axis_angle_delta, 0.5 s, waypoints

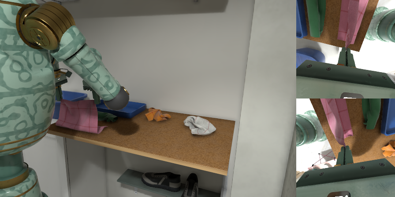R 397 -98 162, 14 1 -99, 99 -1 14, 2. L 388 141 151, 15 -1 -99, -99 1 -15, 3. Base. Camera -415 -747 440, 88 41 -25, 42 -91 1

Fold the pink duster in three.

right position: 4.3 0.1 -3.6; gripper: 0.3
left position: 4.2 0.0 -3.4; rotation: -0.65 0.75 -0.12 0.3; gripper: 0.3
base: 0.0 0.0 0.0
